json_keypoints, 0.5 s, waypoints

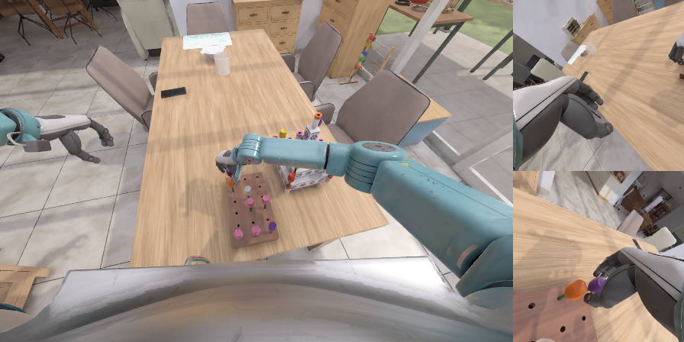R 466 89 116, 0 0 -100, 60 80 0, 38, tips 15 20 125, 21 73 126, 4 74 125. L 419 401 319, 0 0 -100, -99 10 0, 41, tips 15 -19 124, 21 -75 126, 4 -75 125. Base. Head -2 57. Camera 112 -2 672, 54 -2 -84, -4 -100 0
{"right": {"points": [465.9, 90.0, 235.8, 448.8, 66.2, 115.9, 483.8, 112.7, 115.8], "thumb": [15.0, 20.2, 124.9], "index": [21.2, 73.2, 125.5], "middle": [4.2, 73.6, 125.2]}, "left": {"points": [418.6, 400.6, 438.6, 388.3, 403.9, 318.6, 449.3, 397.7, 318.7], "thumb": [14.7, -18.9, 124.0], "index": [21.1, -75.4, 125.6], "middle": [3.8, -75.2, 125.4]}, "base": [0.0, 0.0, 0.000], "head": [-0.035, 0.999]}

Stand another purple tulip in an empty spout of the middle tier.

{"right": {"points": [465.9, 90.0, 235.8, 457.9, 78.4, 115.9, 474.6, 100.6, 115.8], "thumb": [15.9, 31.8, 124.2], "index": [21.2, 63.2, 125.5], "middle": [4.1, 60.8, 125.6]}, "left": {"points": [418.6, 400.6, 438.6, 388.0, 403.9, 318.6, 449.6, 397.6, 318.7], "thumb": [14.8, -18.7, 124.0], "index": [21.0, -76.0, 125.5], "middle": [3.8, -75.9, 125.3]}, "base": [-0.1, 0.2, 0.000]}
